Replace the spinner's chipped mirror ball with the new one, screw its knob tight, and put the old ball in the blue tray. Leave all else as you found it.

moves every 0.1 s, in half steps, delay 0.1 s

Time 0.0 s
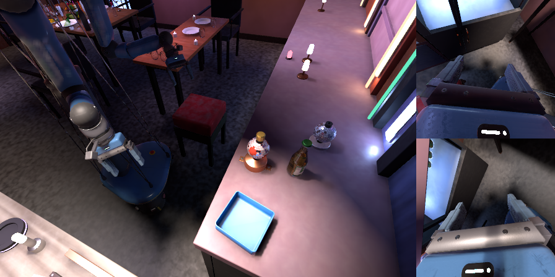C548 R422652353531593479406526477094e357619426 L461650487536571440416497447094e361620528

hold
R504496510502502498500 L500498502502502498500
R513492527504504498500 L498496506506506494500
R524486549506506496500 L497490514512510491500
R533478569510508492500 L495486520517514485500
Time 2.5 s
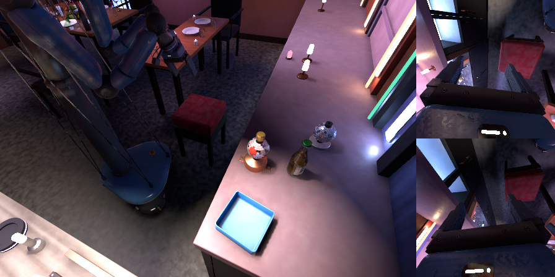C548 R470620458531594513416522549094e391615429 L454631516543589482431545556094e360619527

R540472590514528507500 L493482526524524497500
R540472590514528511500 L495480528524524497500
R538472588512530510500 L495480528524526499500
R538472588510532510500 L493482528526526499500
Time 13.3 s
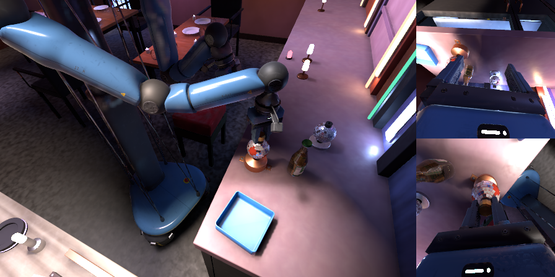C548 R537631364500600500412500452029e458586368 L523622409534591477556500583094e453620457

R500498498500392500500
R500498498500398500500
R500498498500436500500
hold
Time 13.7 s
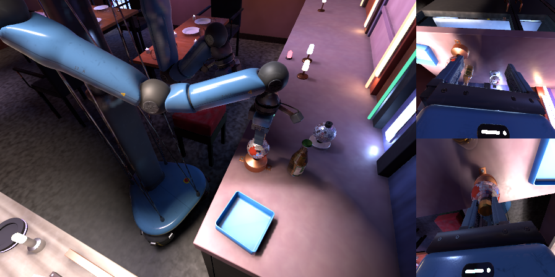C548 R537631364500600500470500405029e458586368 L523622409534591477556500583094e453620457

hold
hold
R500498498500500500510
hold
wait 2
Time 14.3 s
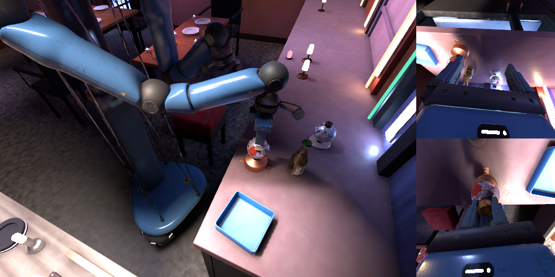C548 R537631364500600500474500403029e458586368 L523622409534591477556500583094e453620457

hold
hold
R498500500500526500500
R498500502500570500500
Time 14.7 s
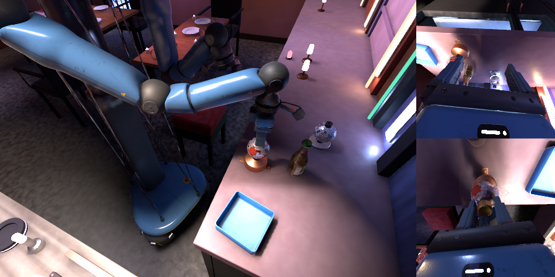C548 R537631364500600500471500404039e459586368 L523622409534591477556500583094e453620457

R500500502500598500500
R500500500500606500500
R500498500500608500500
R500498500500610500500
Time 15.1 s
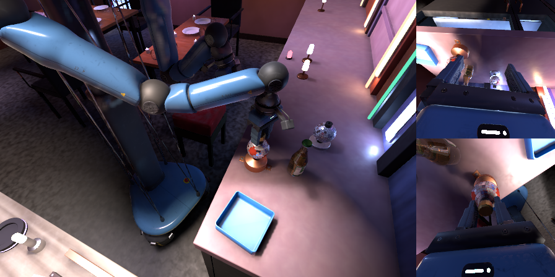C548 R537631364500600500414500449039e458586368 L523622409534591477556500583094e453620457

R500500500500610500500
R500500500500608500500
R498500500500608500500
R500500500500608500500
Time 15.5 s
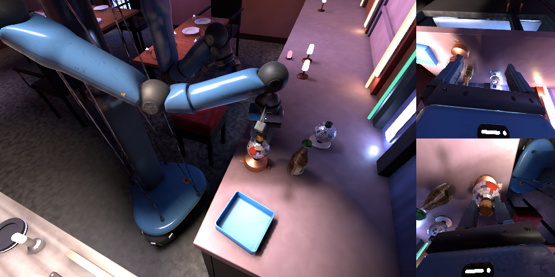C548 R537631364500600500404500529039e458586368 L523622409534591477556500583094e453620457

R500500500500608500500
R500498500500610500500
R500498500500610500500
R500500500500608500500
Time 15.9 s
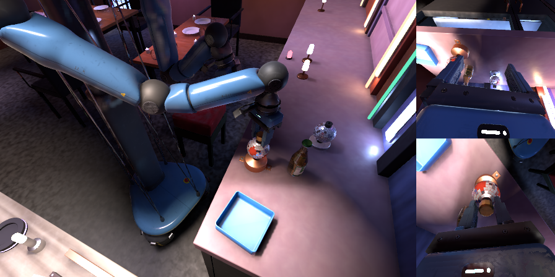C548 R537631364500600500468500595039e458586368 L523622409534591477556500583094e453620457

R498500500502608500500
R500498500502608500500
R500500500500608500500
R500500500500610500500
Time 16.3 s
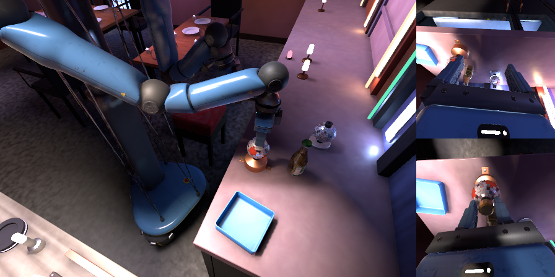C548 R537631364500600500539500592039e458586368 L523622409534591477556500583094e453620457

R500500500500610500500
R500498500500608500500
R500498500500608500500
R500500500500608500500
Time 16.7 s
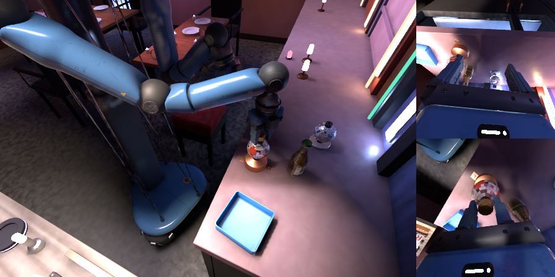C548 R537631364500600500597500523039e459586368 L523622409534591477556500583094e453620457

R498500500500608500500
R498498500500608500500
R500500500500610500500
R500500500500610500500
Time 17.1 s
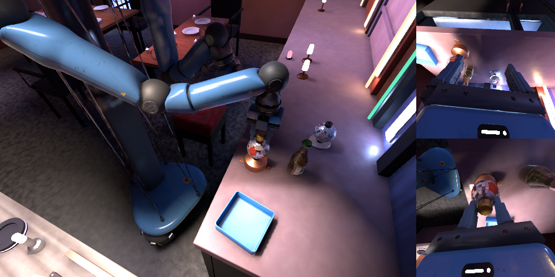C548 R537631364500600500582500443039e459586368 L523622409534591477556500583094e453620457

R500498500500608500500
R500498500500608500500
R500500500500584500500
R500500500500540500500
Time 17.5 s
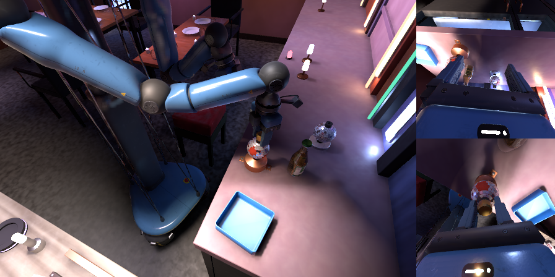C548 R537631364500600500520500402039e459586368 L523622409534591477556500583094e453620457

hold
hold
R500500500498498500461
hold
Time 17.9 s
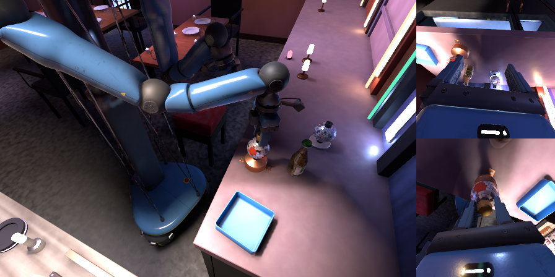C548 R537631363500600500516500401039e459586368 L523622409534591477556500583094e453620457

R498500502500500500500
R500498498
hold
hold
R500498498500476498500
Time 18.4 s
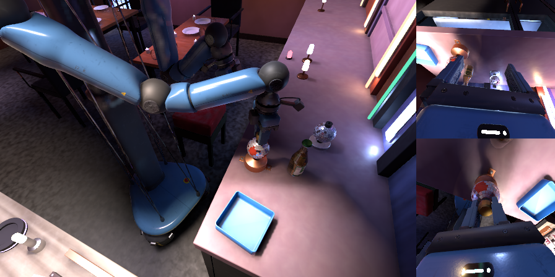C548 R537631364499600500517500401029e459586368 L523622409534591477556500583094e453620457

R500498498500430498500
R500498498500400500500
R500498498500392500500
R500498496500390500500
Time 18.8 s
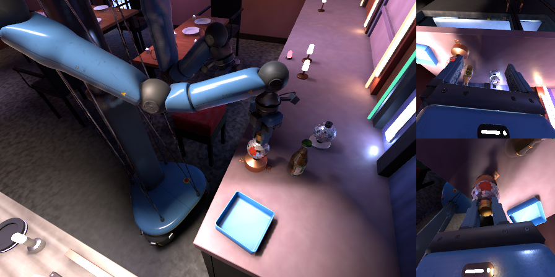C548 R537631364500600500566500425029e459586368 L523622409534591477556500583094e453620457

R500498496500390500500
R500498496500390500500
R500498496500390500500
R500498496500390500500
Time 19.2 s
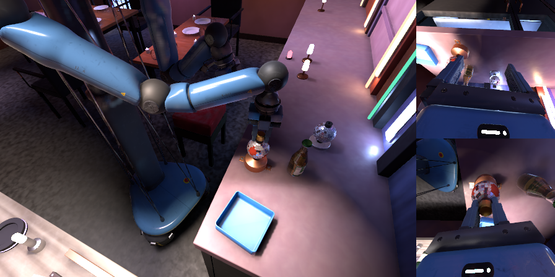C548 R537631364500600500600500498029e458586368 L523622409534591477556500583094e453620457

R500498496500390500500
R500498496500390500500
R502498496500390500500
R502498496500390500500
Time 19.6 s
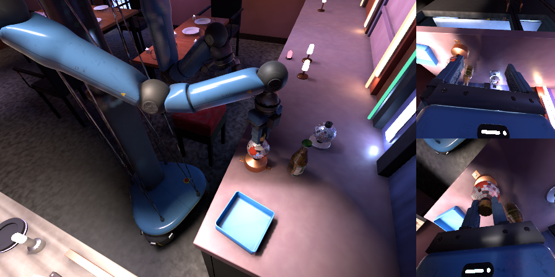C548 R537631364500600500576500565029e458586368 L523622409534591477556500583094e453620457

R502498496500390500500
R502498496500390500500
R502498496500390500500
R502498496500390500500
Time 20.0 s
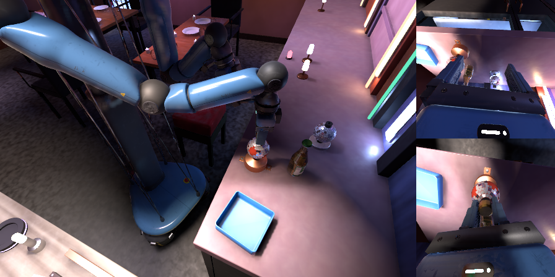C548 R537631364500600500502500600029e458586368 L523622409534591477556500583094e453620457

R502498498500390500500
R502498498498390500500
R502498498498390500500
R502498498500390500500
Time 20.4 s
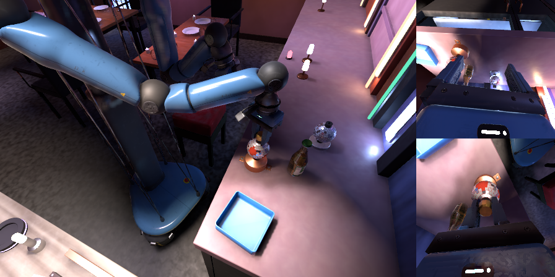C548 R537631364500600500427500569029e458586368 L523622409534591477556500583094e453620457

R502498498498390500500
R502498498498390500500
R502498498500392500500
R500498498500392500500
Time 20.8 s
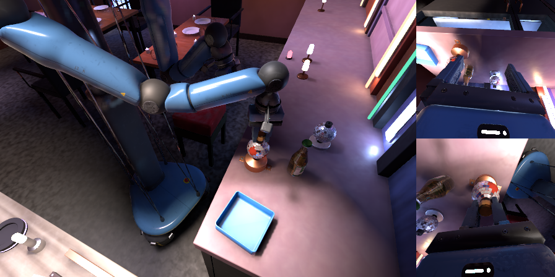C548 R537631364500600500402500481029e459586368 L523622409534591477556500583094e453620457

R500498498500390500500
R500498498500390500500
R500498498500392500500
R500498498500416500500
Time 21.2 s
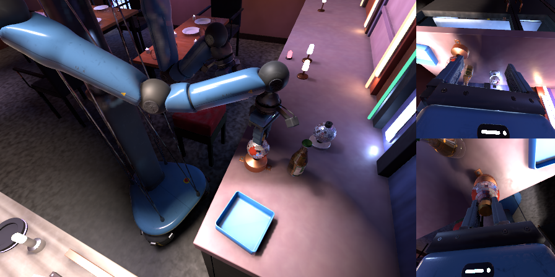C548 R537631364500600500440500420029e459586368 L523622409534591477556500583094e453620457

R500498498500460500500
hold
hold
R500498498500502500510
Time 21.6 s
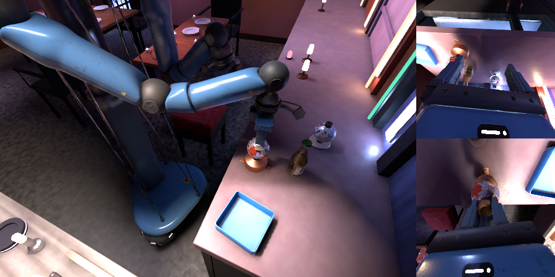C548 R537631364500600500474500403029e459586368 L523622409534591477556500583094e453620457

hold
hold
hold
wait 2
R498500500500508500500
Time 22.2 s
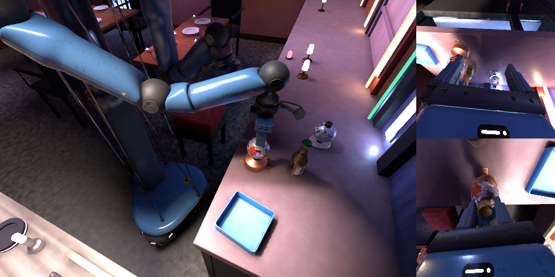C548 R537631363500600500473500404039e459586368 L523622409534591477556500583094e453620457

R498500502500546500500
R500500502500588500500
R500500500500606500500
R500500500500608500500
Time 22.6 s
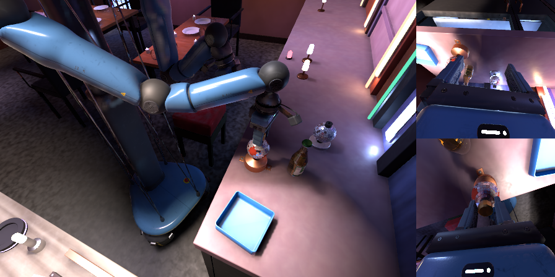C548 R537631364500600500426500432039e459586368 L523622409534591477556500583094e453620457

R500500500500608500500
R500498500500608500500
R498498500500608500500
R498500500500608500500
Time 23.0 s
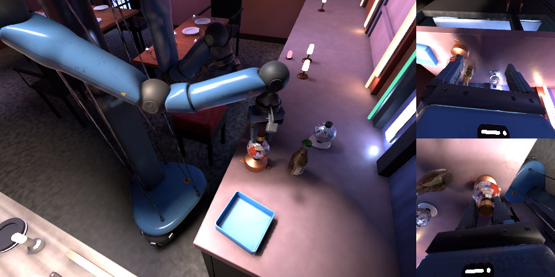C548 R537631364500600500400500509039e459586368 L523622409534591477556500583094e453620457

R500500500500608500500
R500500500500610500500
R500500500500610500500
R500500500500608500500
